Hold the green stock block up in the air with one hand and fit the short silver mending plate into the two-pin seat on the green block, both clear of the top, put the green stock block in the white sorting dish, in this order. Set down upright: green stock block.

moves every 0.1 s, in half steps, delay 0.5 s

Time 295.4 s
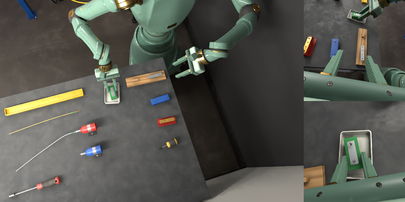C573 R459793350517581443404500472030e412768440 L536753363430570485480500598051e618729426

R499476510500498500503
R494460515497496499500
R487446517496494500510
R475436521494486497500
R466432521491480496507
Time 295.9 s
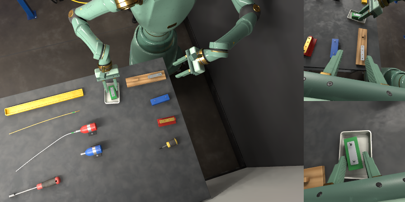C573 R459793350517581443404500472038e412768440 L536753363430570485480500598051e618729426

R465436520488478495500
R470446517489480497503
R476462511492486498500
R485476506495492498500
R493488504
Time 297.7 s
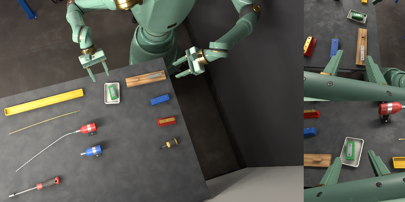C573 R449770357532573439412499453060e410763451 L536753363430570485480500598051e618729426

hold
hold
hold
hold
hold
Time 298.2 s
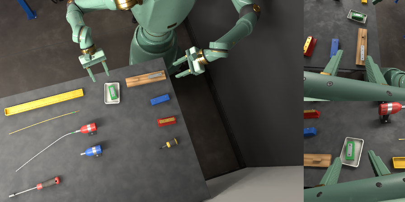C573 R449769357532573439412499453060e410763451 L536753363430570485480500598051e618729426

hold
hold
hold
hold
hold
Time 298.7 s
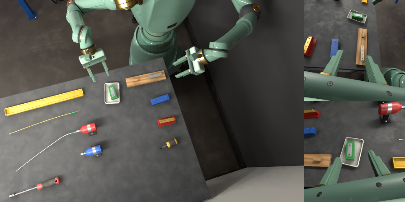C573 R449769357532573439412499453060e410763451 L536753363430570485480500598051e618729426

done
